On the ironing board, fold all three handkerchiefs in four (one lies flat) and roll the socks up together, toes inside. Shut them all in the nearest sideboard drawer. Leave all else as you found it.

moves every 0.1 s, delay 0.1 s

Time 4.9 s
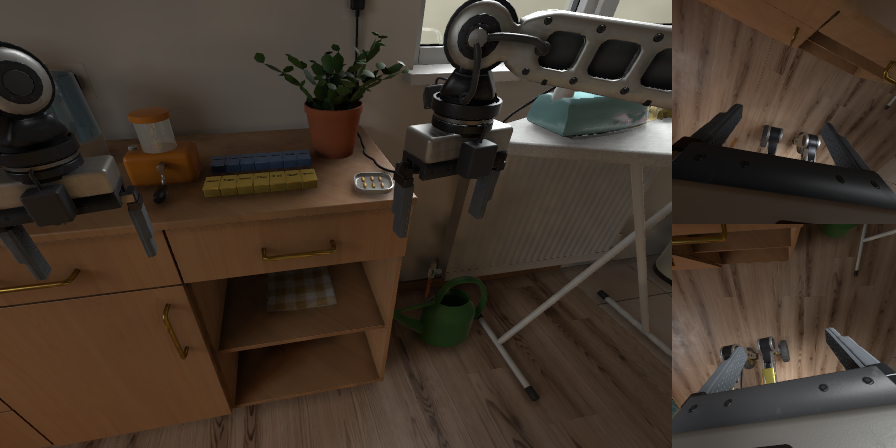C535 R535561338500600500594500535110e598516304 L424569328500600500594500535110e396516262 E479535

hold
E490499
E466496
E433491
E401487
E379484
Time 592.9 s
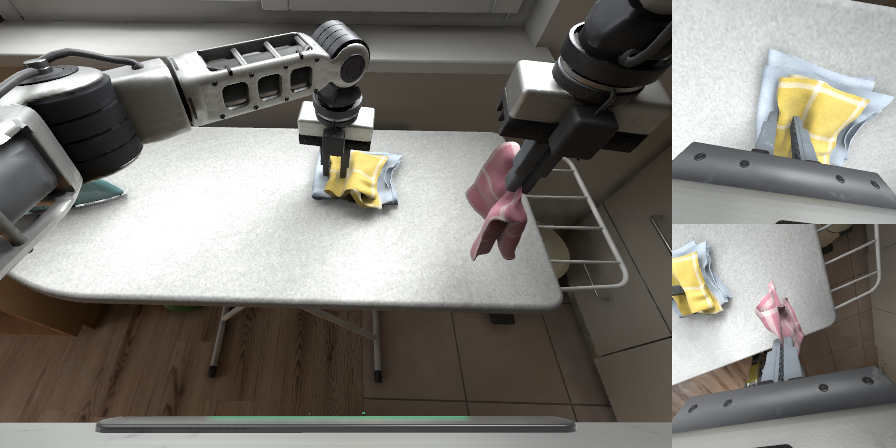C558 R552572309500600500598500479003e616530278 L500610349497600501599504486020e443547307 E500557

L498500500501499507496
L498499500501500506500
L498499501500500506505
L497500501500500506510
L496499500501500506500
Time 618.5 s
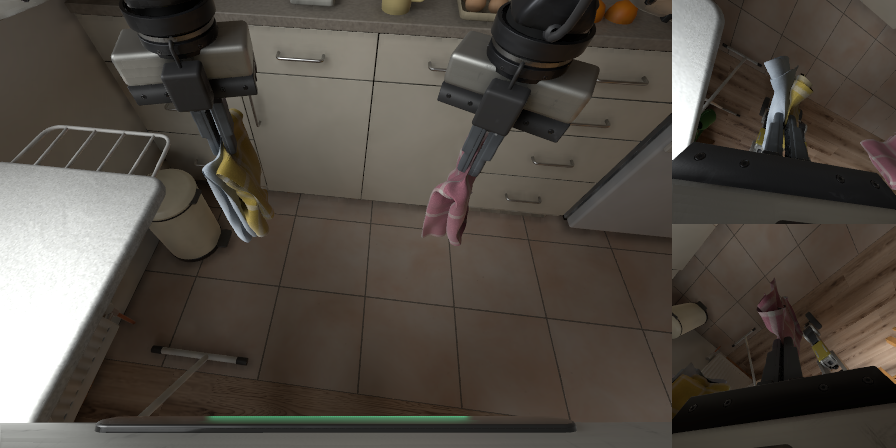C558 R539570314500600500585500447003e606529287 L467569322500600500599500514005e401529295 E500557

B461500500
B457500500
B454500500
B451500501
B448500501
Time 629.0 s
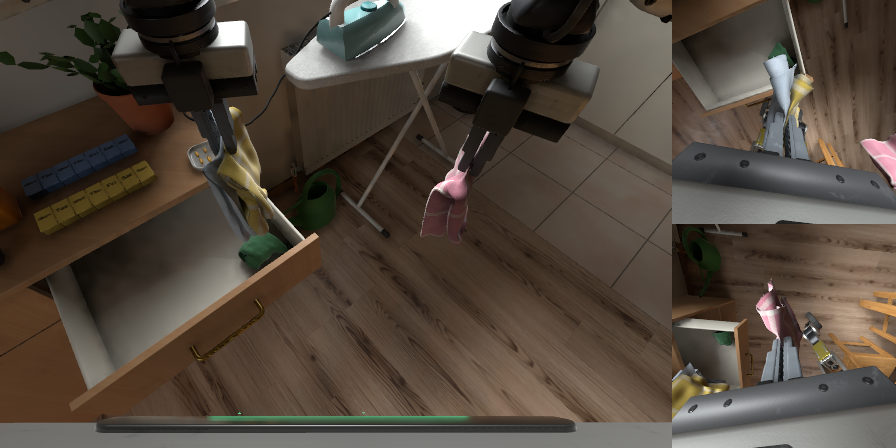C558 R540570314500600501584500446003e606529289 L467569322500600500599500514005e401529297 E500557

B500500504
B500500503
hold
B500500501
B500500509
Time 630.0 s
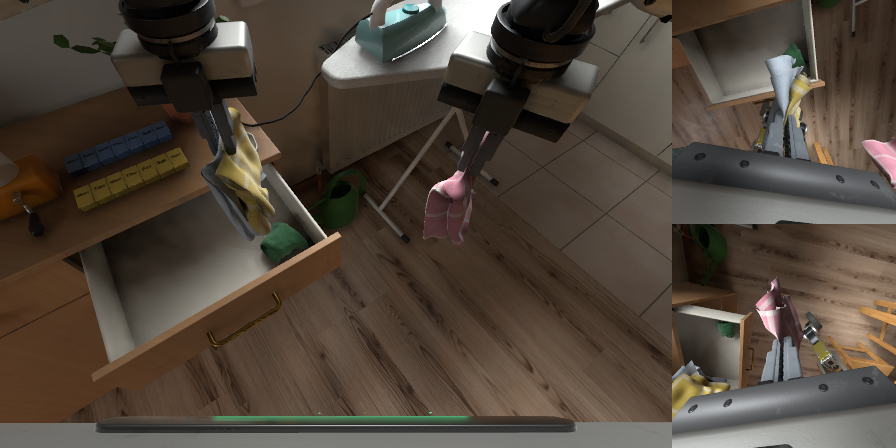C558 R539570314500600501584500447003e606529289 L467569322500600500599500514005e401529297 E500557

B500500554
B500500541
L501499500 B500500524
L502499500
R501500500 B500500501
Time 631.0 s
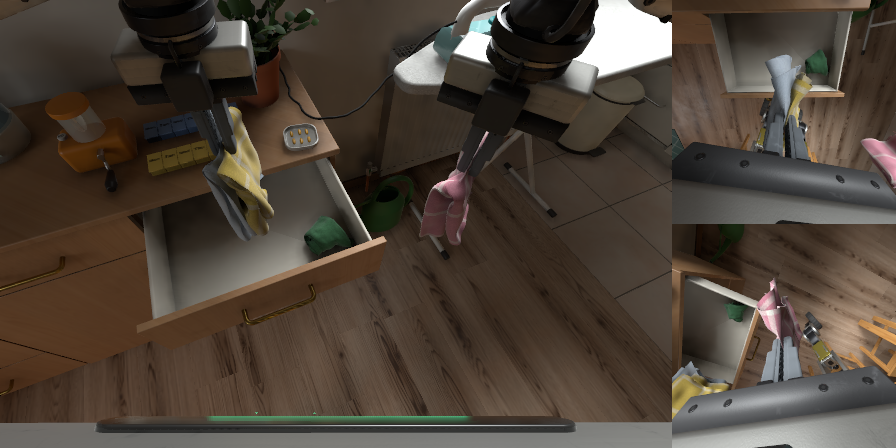C558 R539570314500600501584500446003e606529289 L467569322500600500599500513005e401529297 E500557

B500500509
B500500509
B500500510
B500500511
B500500513
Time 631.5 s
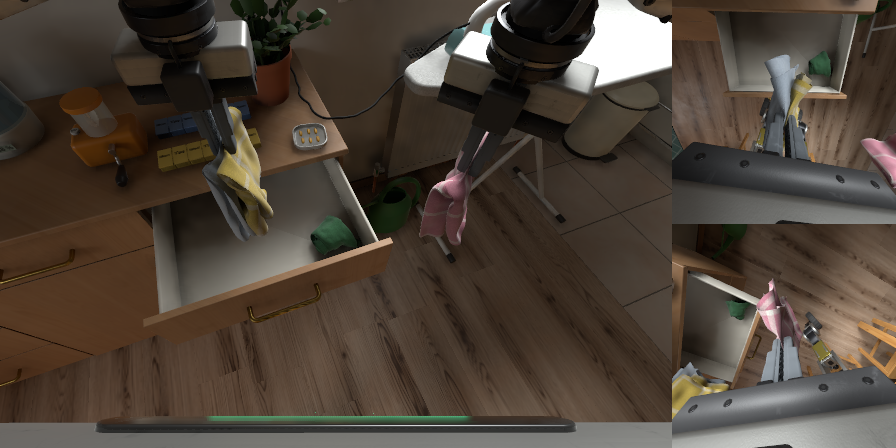C558 R539570314500600501584500446003e606529289 L467569322500600500599500513005e401529297 E500557

B500500514
B500500514
B500500514
B500500515
B500500516
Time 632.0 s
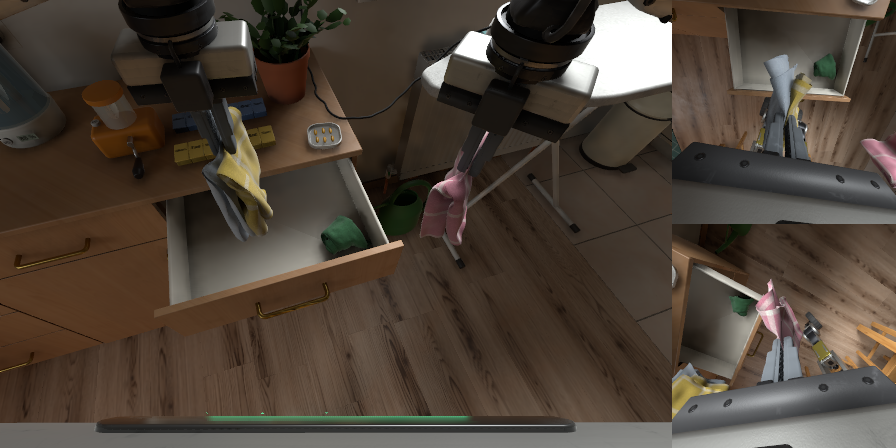C558 R539570314500600501584500446003e605529290 L467569322500600500599500513005e401529296 E500557

B500500517
B500500518
B500500518
B500500518
B500500518
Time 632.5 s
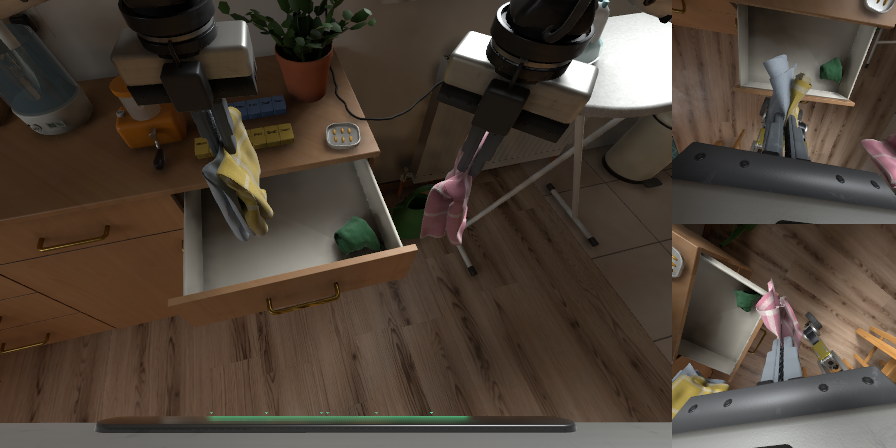C558 R539570314500600501584500446003e606529289 L467569322500600500599500513005e401529297 E500557

B500500518
B500500518
B500500518
B500500517
B500500517
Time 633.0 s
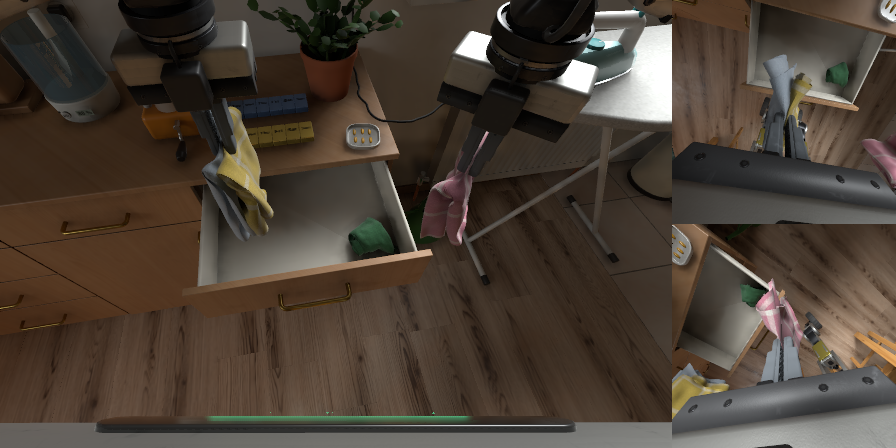C558 R539570314500600501584500446003e606529289 L467569322500600500599500513005e401529297 E500557

B500500517
B500500517
B500500516
B500500516
B500500515
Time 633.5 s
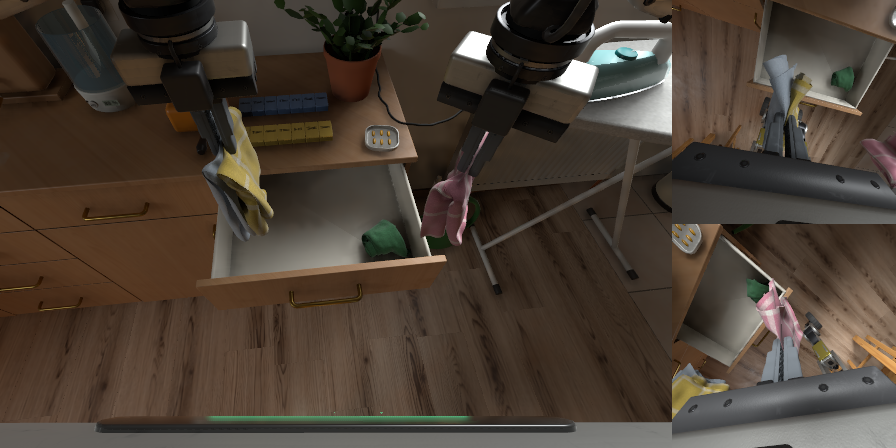C558 R539570314500600501584500446003e606529289 L467569322500600500599500513005e401529297 E500557

B500500514
B500500514
B500500513
B500500512
B500500510
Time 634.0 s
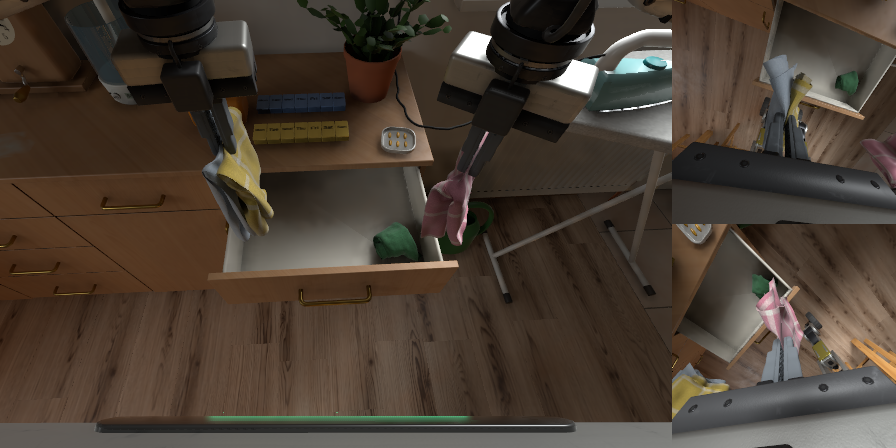C558 R539570314500600501584500446003e606529289 L467569322500600500599500513005e401529297 E500557

B500500509
B500500509
B500500508
B500500506
B500500505
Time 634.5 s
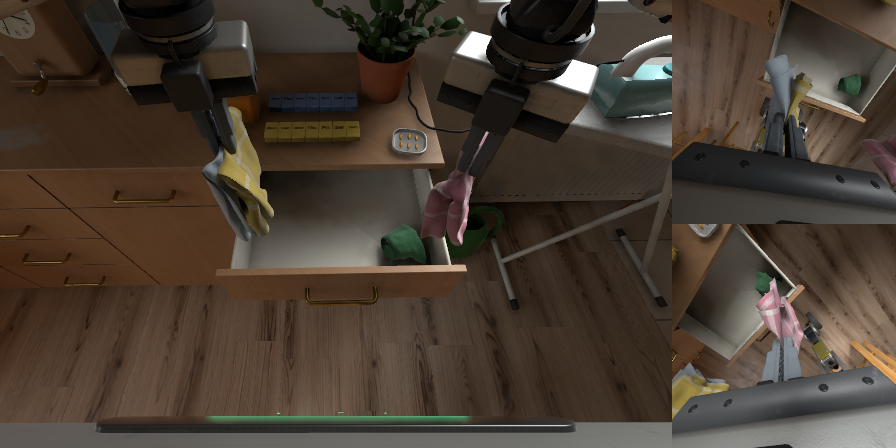C558 R539570314500600501584500446003e606529289 L467569322500600500599500513005e401529297 E500557

B500500504
hold
B500500501
hold
hold
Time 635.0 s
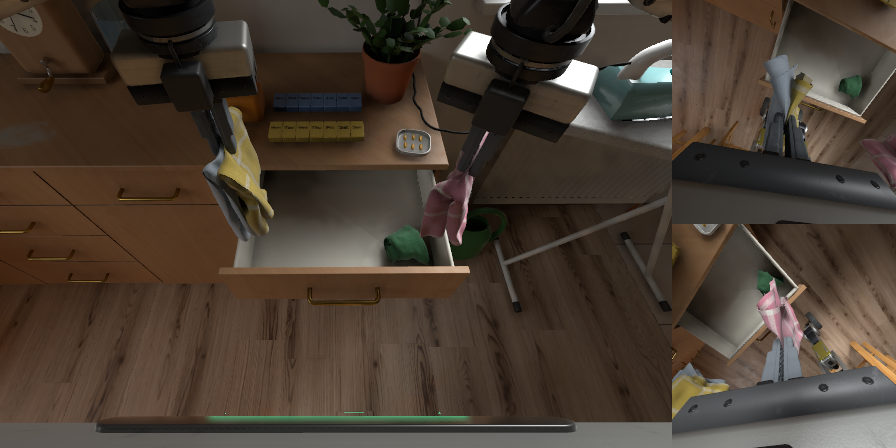C558 R539570314500600501584500446003e606529289 L467569322500600500599500513005e401529297 E500557

hold
hold
hold
hold
hold
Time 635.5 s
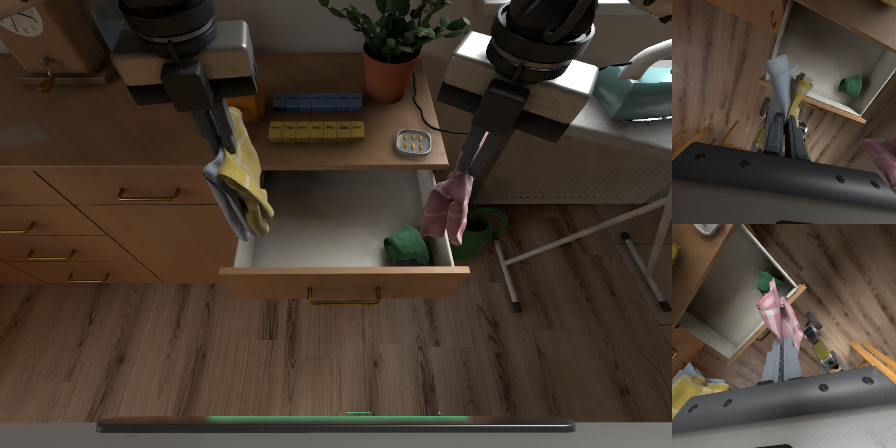C558 R539570314500600501584500446003e606529289 L467569322500600500599500513005e401529297 E500557

hold
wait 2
R500504500e500504500 L500504500e500504500
R500510500e500510500 L500510500e500510500
R500516500e500516500 L500516500e500516500
R500522500e500520500 L500522500e500520500
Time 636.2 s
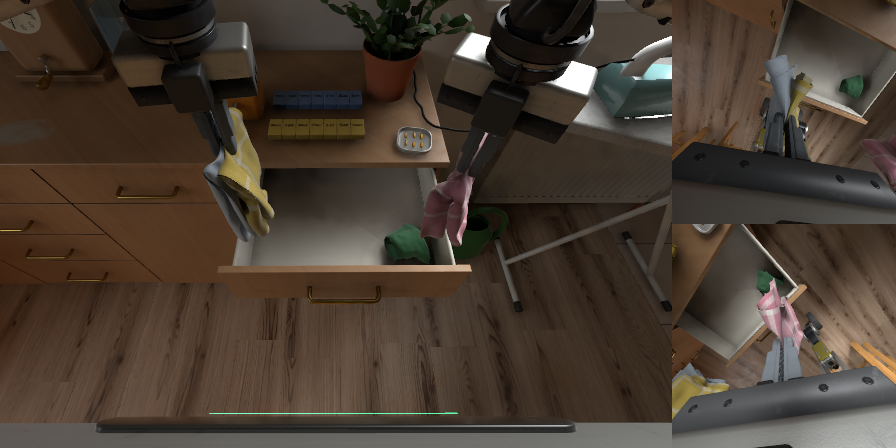C558 R539570314500600501584500446003e606528289 L467569322500600500599500513005e401529297 E500557

R500527500e500524499 L500527500e499524500
R500526500e500524500 L500526500e500524500
R500523500e500523500 L500523500e500523500
R500521500e500522500 L500521500e500523500
R500520500e500521500 L500520500e500521500
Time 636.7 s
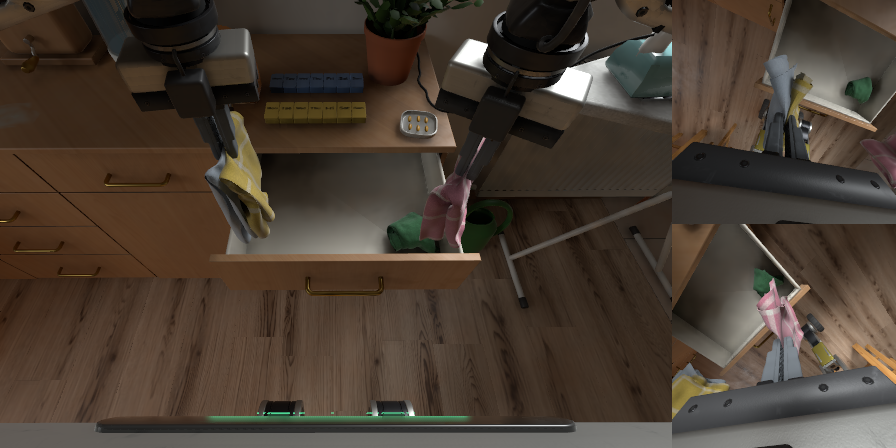C558 R539572314500600501584500446003e606529289 L467571322500600500599500513005e401529296 E500557

R500520500e500520500 L500520500e500520500
R500520500e500520500 L500520500e500520500
R500520500e500520500 L500520500e500520500
R500519500e500520500 L500519500e500519500
R500519500e500519500 L500519500e500519500
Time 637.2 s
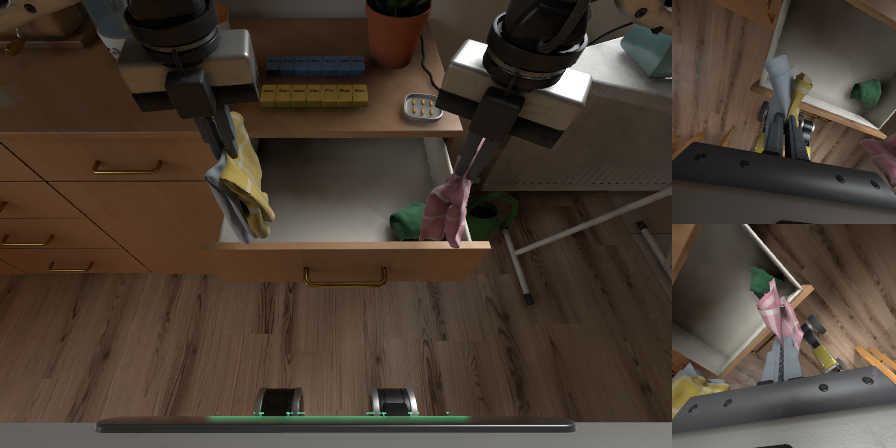C558 R539572314500600501584500446003e606529289 L467571322500600500599500513005e401529296 E500557

R500518500e500518500 L500518500e500518500
R500516500e500517500 L500516500e500517500
R500511500e500514500 L500511500e500513501
Re500508501 Le500509500
hold
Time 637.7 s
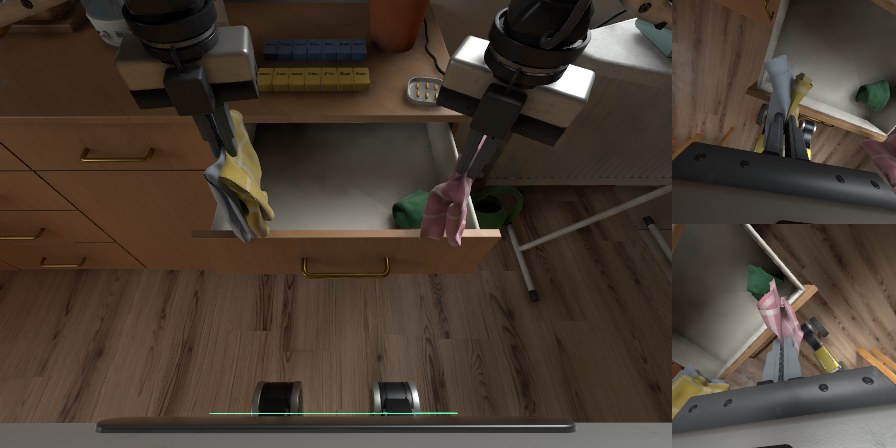C558 R539570314500600501584500447003e606529289 L467569322500600500599500513005e401529297 E500557

hold
hold
hold
hold
hold
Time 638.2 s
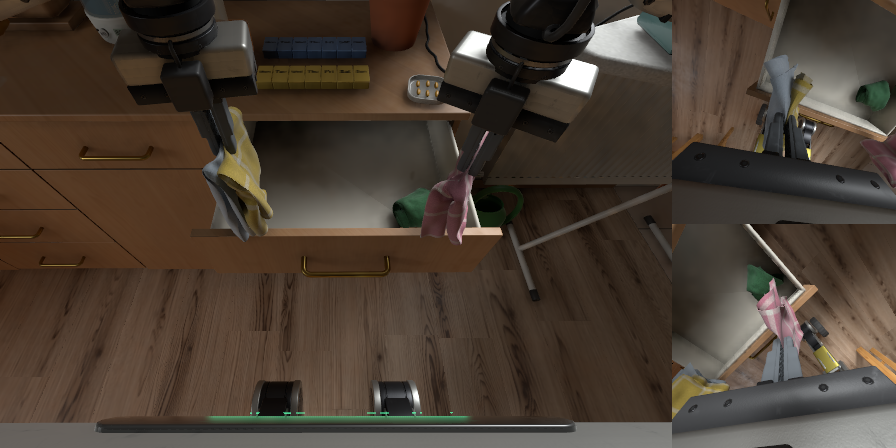C558 R539570314500600501584500446003e606529289 L467569322500600500599500513005e401530297 E500557

hold
hold
hold
hold
hold
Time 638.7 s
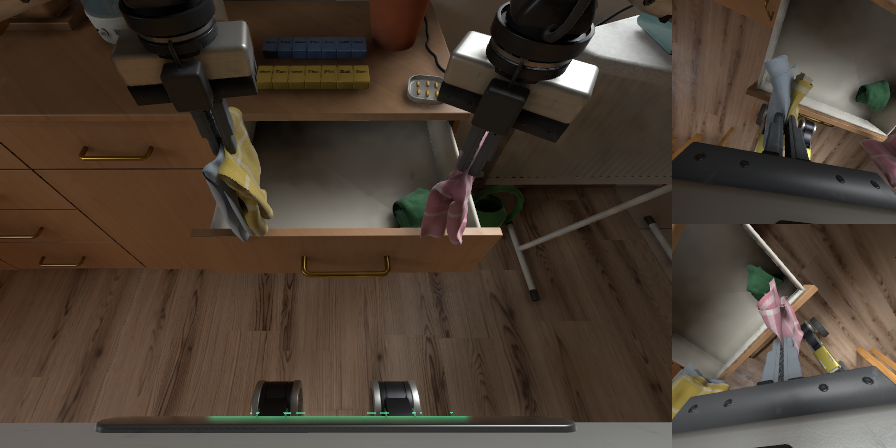C558 R539570314500600501584500446003e606529289 L467569322500600500599500513005e401530297 E500557

L500499500500502500500
L501499501500504500500
L502499502500507500500
L502498502500510500500
L502498503500513500500
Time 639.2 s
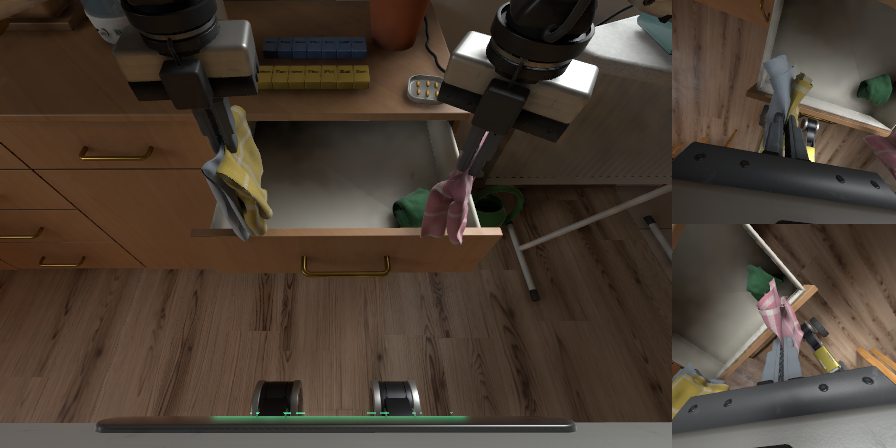C558 R539570314500600501584500446003e606529289 L467569322500600500600500505005e402530297 E500557

L502498504500515500500
L503498504500516500500
L503498503500516500500
L503499503500516500500
L502500504500516500500
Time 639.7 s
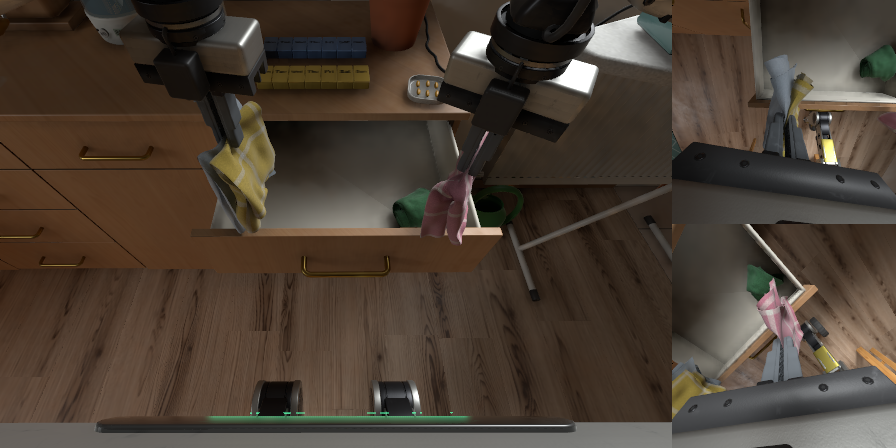C558 R539570314500600501584500446003e606529289 L469568324500600500597500477005e403529298 E500557

L502500504500516500500e501492501
L502500503501516500500e499487501
L502499503501515500500
L502500503500515500500
L503500504500516500500
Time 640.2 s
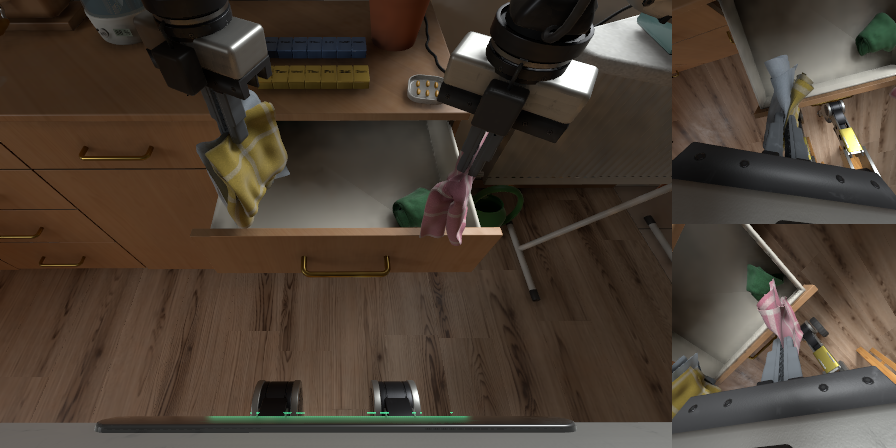C558 R539570314500600501584500447003e606529289 L470568326500600500587500450005e404526299 E500557

L503501504500516500500
L503501504500516500500
L502502504500516500500
L502502505500516500500
L503503505500516500500
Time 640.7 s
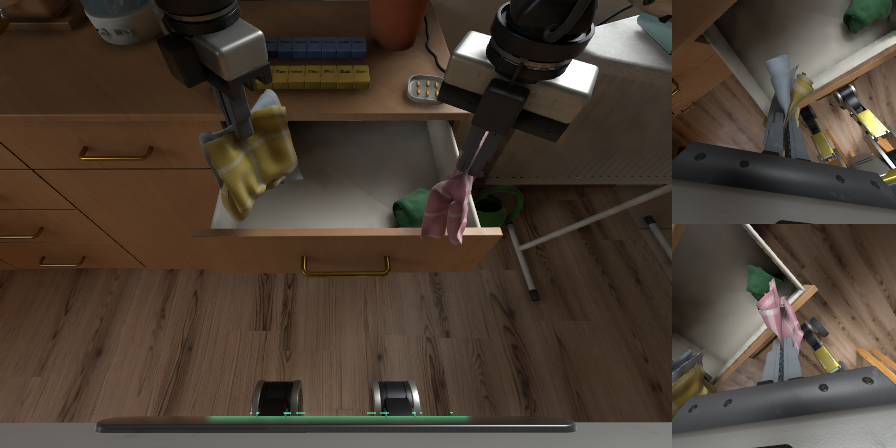C558 R539570314500600501584500446003e606529289 L471568328500600500568500426005e406527300 E500557

L503504504500516500500
L502505504500516500500
L502505504500516500500e501498501
L502505504500516500500
L501505503500516500500
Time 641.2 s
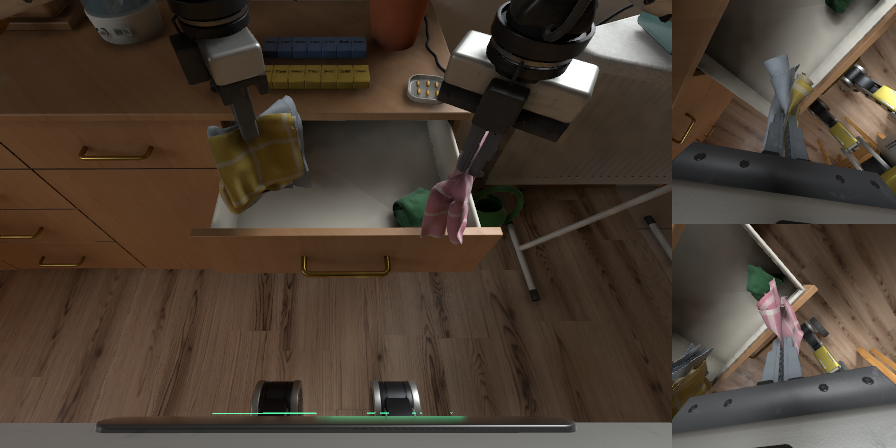C558 R539570314500600501584500446003e606529289 L473570330500600500543500410005e408527301 E500557

L501507503500516500500
L501508502500515500500
L501508501500514500500
L500510500501511500500
L500514499501507500500
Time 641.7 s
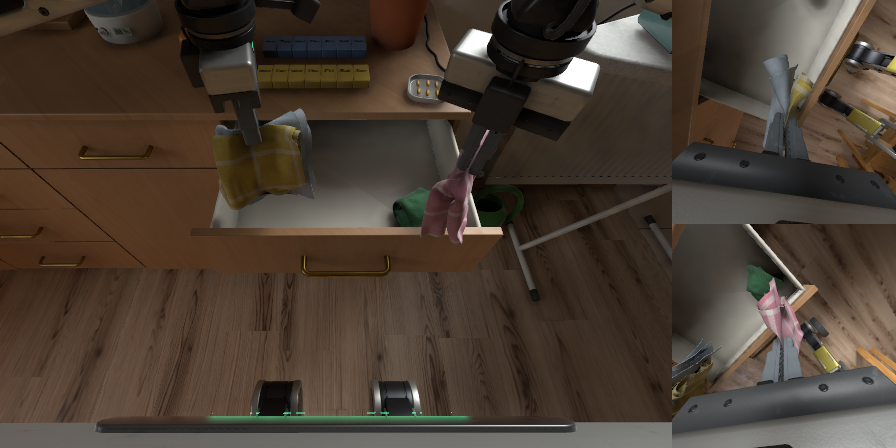C558 R539570314500600501584500446003e606529289 L473574331500600500517500401005e408528301 E500557

L500519498500506500500
L500522498500506500500
L500523497500506500500
L500524497500506500500
L500523497500505500500
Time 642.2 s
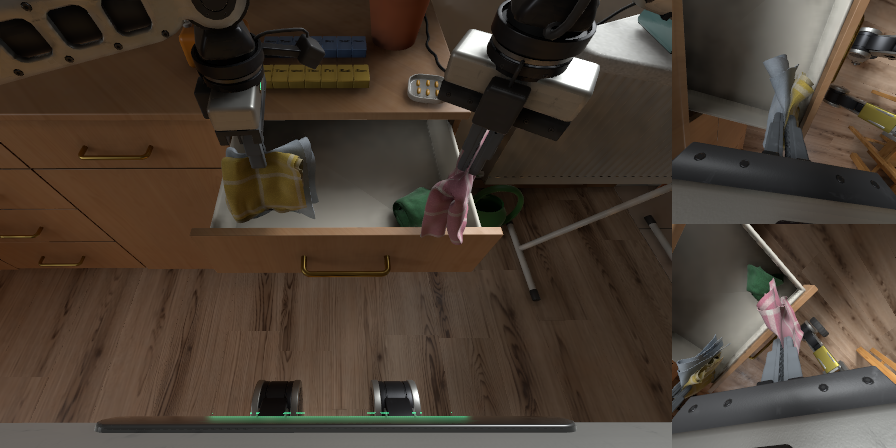C558 R539570314500600501584500446003e606529289 L473585330500600500505500400005e408533300 E500557

L500522498500504500500
L500521497
L500521497500501500500
L500520496
L500520496
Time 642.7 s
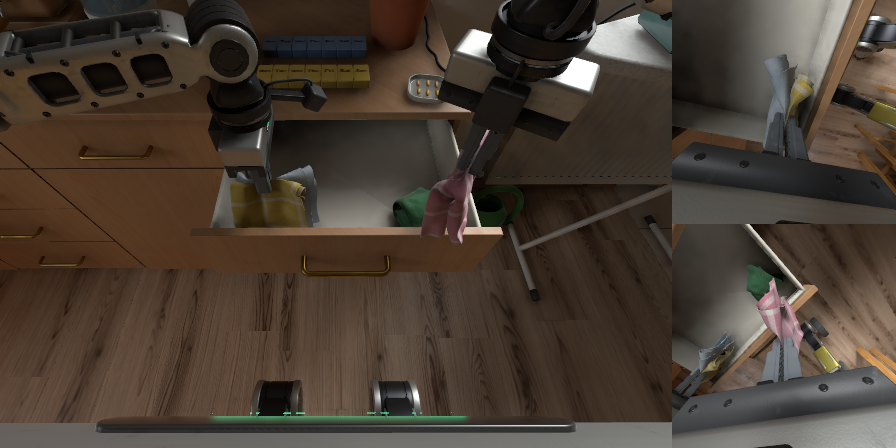C558 R539570314500600501584500446003e606529289 L473597329500600500500500400005e408539299 E500557

L500518497
L500515497
L500511498
L500507499
hold
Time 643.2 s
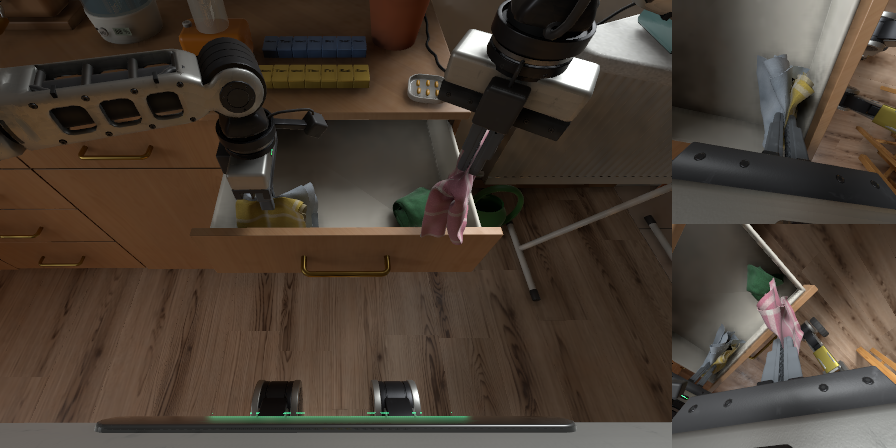C558 R539570314500600501584500446003e606529289 L473605327500600500501500400005e407544298 E500557

hold
hold
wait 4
L500499499
L500497499
L500494499
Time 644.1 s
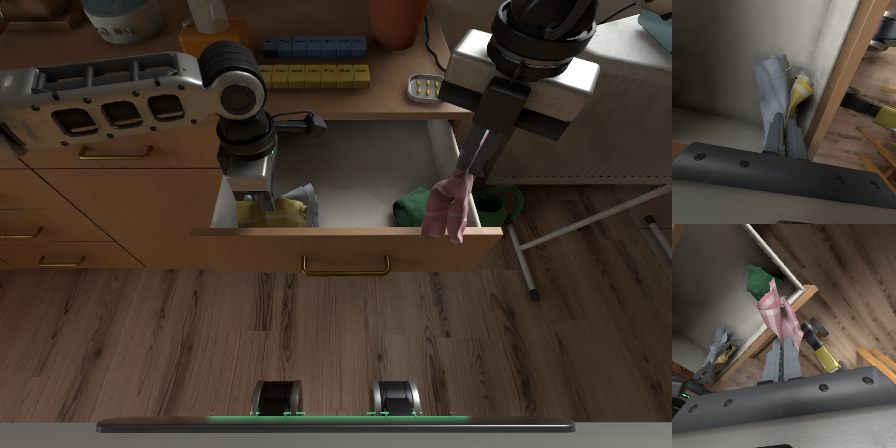C558 R539570314500600501584500446003e606529289 L473605327500600500500500400005e407544298 E500557

L500492499
L500490498
L500489498
L500488498
L500489499
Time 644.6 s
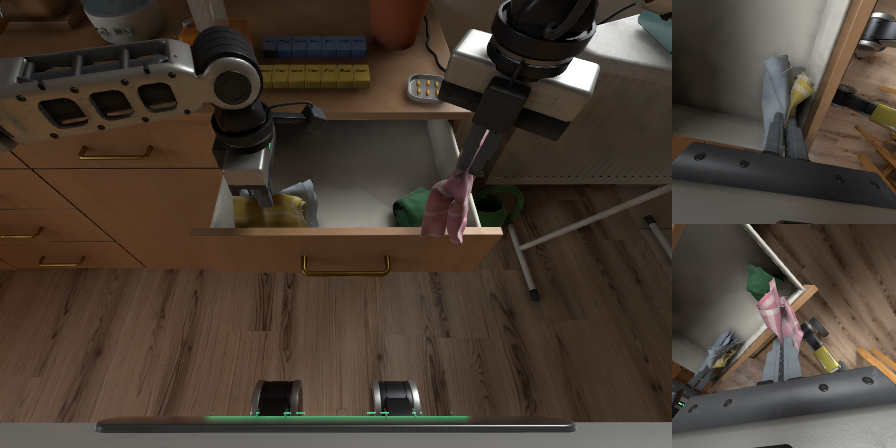C558 R539570314500600501584500446003e606529289 L473601326500600500500500400005e407542298 E500557

L500490499
L500491498
L500493499
L500495500
L500498500
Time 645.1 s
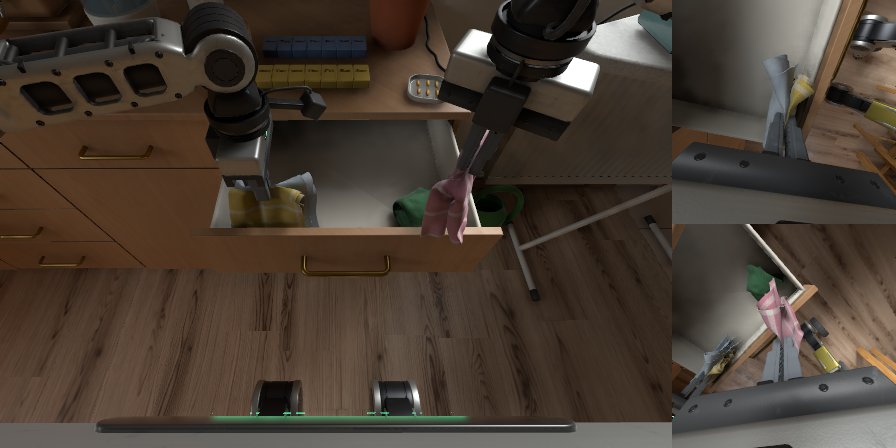C558 R539570314500600501584500446003e606529289 L473596325500600500501500400005e406540299 E500557

hold
hold
hold
hold
hold
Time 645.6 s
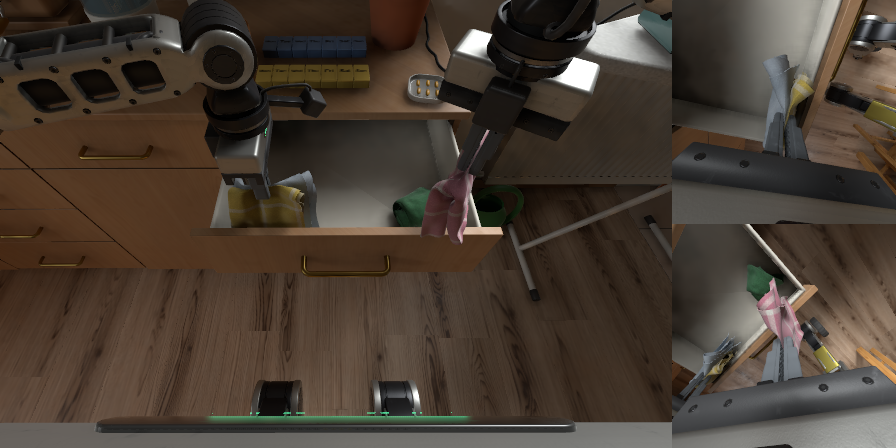C558 R539570314500600501584500446003e606529289 L473595325500600500501500400005e406540299 E500557

hold
hold
hold
hold
hold
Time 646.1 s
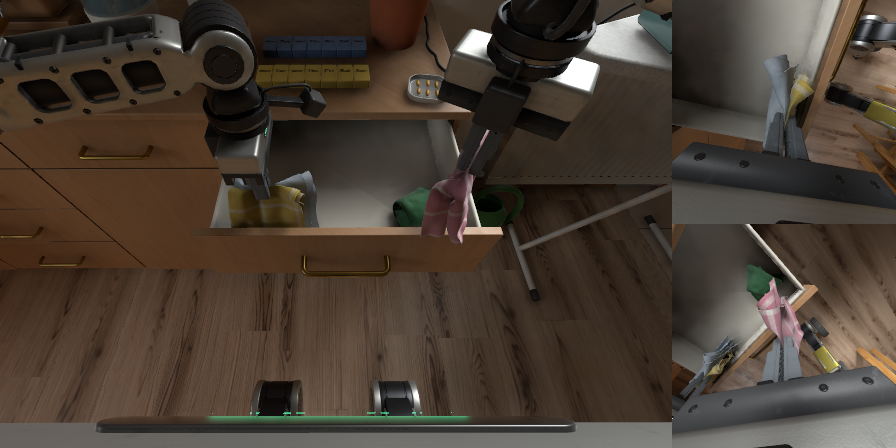C558 R539570314500600501584500446003e606529289 L473595325500600500501500400005e406540299 E500557

hold
hold
hold
hold
hold
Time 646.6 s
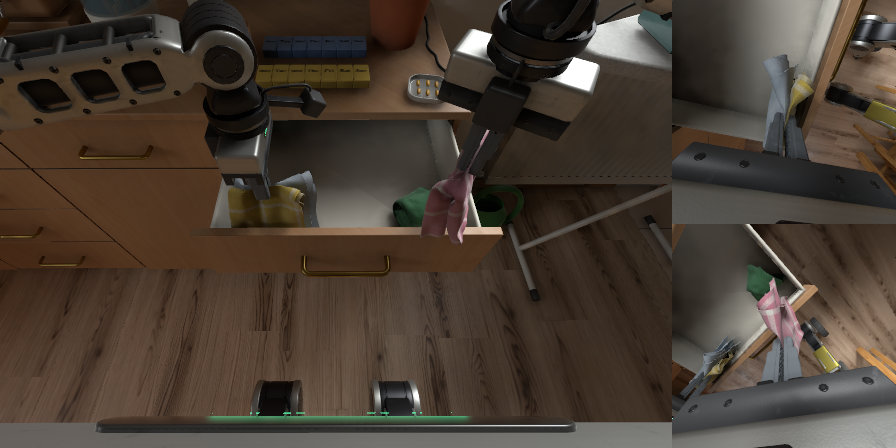C558 R539570314500600501584500446003e606529289 L473595325500600500501500400005e406540299 E500557

hold
hold
L500502500
L500504500
L500507501
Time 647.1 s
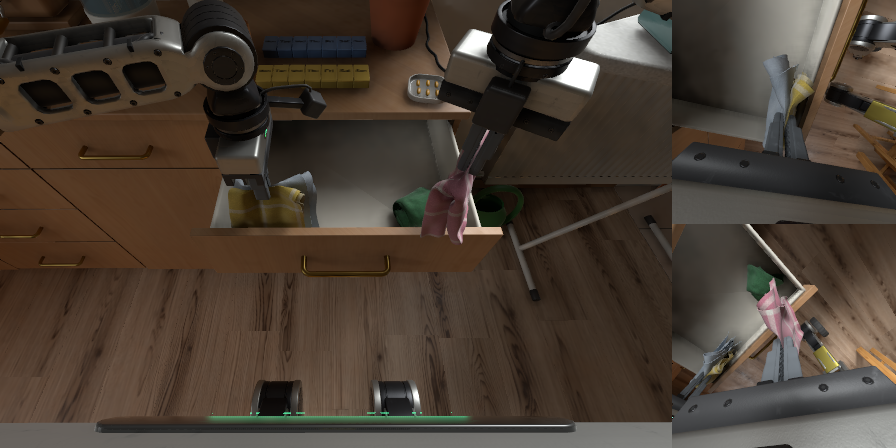C558 R539570314500600501584500446003e606529289 L473596325500600500501500400005e406540299 E500557

L500510503500501499500
L500511506501501499500
L500510509502500501500
L500508513503500501500
L500507515503500501500
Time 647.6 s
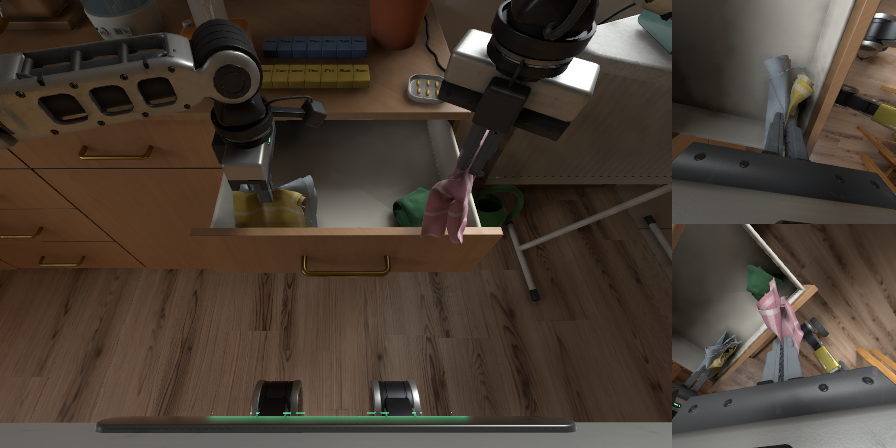C558 R539570314500600501584500446003e606529289 L473601329500600502500502400005e407542298 E500557

L499508515503500501500
L500508515503500501500
L500509514503500501500
L500509513504500501500
L500510512504501501500
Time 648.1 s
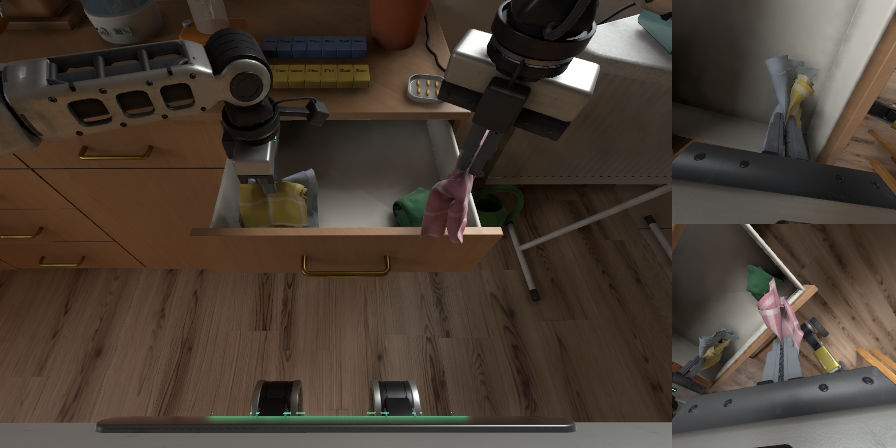C558 R539570314500600501584500446003e606529289 L473605337498600507500507400005e410544300 E500557

L500510512504501501500
L500511512504500501500
L499510512504500502500
L500510512504500502500
L500510512504500501500
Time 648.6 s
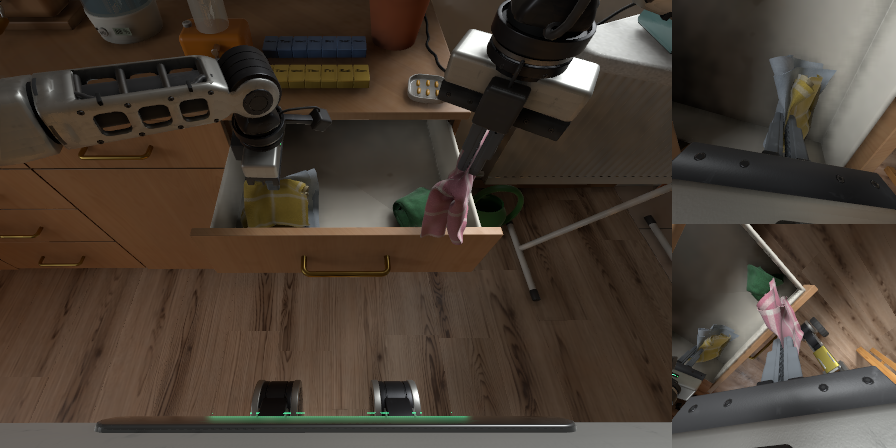C558 R539570314500600501584500446003e606529289 L473610342496599513499513401005e413546300 E500557

L500511512504501501500
L500511511504501501500
L500511511504500501500
L500511512504500501500
L500511512504500501500
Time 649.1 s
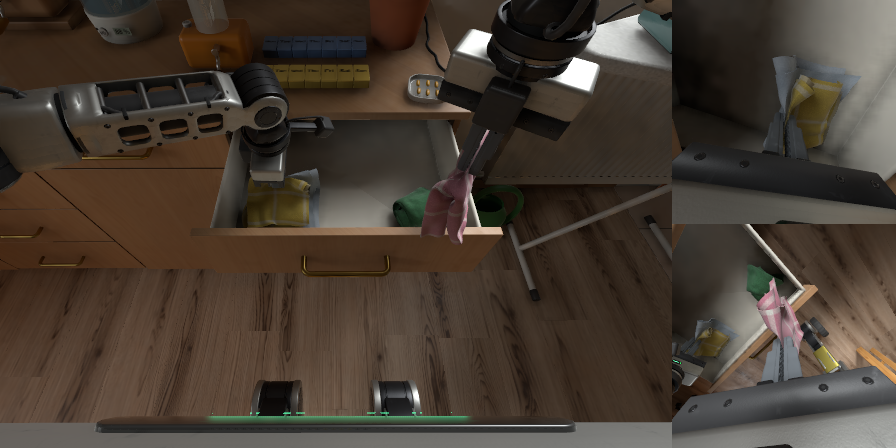C558 R539570314500600501584500446003e606529289 L473617349493598521499521402005e416548301 E500557

L500511511504500501500
L500511511504501501500
L499511512503501501500
L499510512503500501500
L500510511504500500500
